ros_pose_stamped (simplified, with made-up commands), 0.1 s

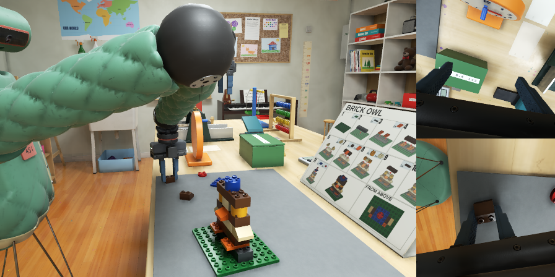R 547 7 27, 0 0 -100, 98 20 0, 30. L 824 253 294, 0 0 -100, 0 100 0, 110. Camera 446 -894 358, 25 94 -22, 97 -26 -1
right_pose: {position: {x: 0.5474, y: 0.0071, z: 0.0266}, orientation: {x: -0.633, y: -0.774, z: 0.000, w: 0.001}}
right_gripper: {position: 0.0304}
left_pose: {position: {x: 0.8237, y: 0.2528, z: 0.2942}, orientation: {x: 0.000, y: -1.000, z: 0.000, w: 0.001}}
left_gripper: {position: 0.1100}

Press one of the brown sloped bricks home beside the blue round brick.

right_pose: {position: {x: 0.5476, y: 0.0074, z: 0.0352}, orientation: {x: -0.633, y: -0.774, z: 0.001, w: 0.001}}
right_gripper: {position: 0.0205}
left_pose: {position: {x: 0.8239, y: 0.2529, z: 0.2940}, orientation: {x: 0.000, y: -1.000, z: 0.000, w: 0.001}}
